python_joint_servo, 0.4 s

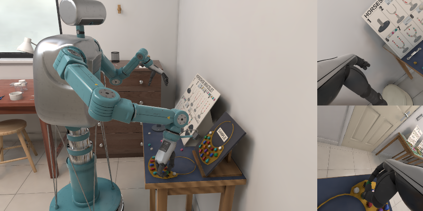R joints 65 55 -74 73 63 -101 153, 456 -484 15, 9 10 -99, -70 -70 -14, 2, tips 18 34 106, 19 57 108, 6 44 63. L joints 30 34 -10 126 30 -101 27, 479 279 158, 0 0 -100, -100 0 0, 96, tips 15 12 123, 21 -106 124, 4 -106 125. Torso joints 301. Base. Camera 360 -1212 581, 8 93 -36, 100 -8 2
right.servo_j([1.142, 0.958, -1.284, 1.267, 1.092, -1.761, 2.664])
right.gripper.move(0.002)
right.move_thumb(0.018, 0.034, 0.106)
right.move_index(0.019, 0.057, 0.108)
right.move_middle(0.006, 0.044, 0.063)
left.servo_j([0.519, 0.597, -0.168, 2.198, 0.526, -1.761, 0.466])
left.gripper.move(0.096)
left.move_thumb(0.015, 0.012, 0.123)
left.move_index(0.021, -0.106, 0.124)
left.move_middle(0.004, -0.106, 0.125)
torso.move(0.301)
base.move(0.000, 0.000, 0.000)

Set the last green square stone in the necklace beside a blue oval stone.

right.servo_j([1.138, 0.942, -1.287, 1.241, 1.090, -1.757, 2.689])
right.gripper.move(0.000)
right.move_thumb(0.018, 0.040, 0.104)
right.move_index(0.020, 0.052, 0.106)
right.move_middle(0.006, 0.044, 0.064)
left.servo_j([0.519, 0.597, -0.168, 2.197, 0.525, -1.761, 0.466])
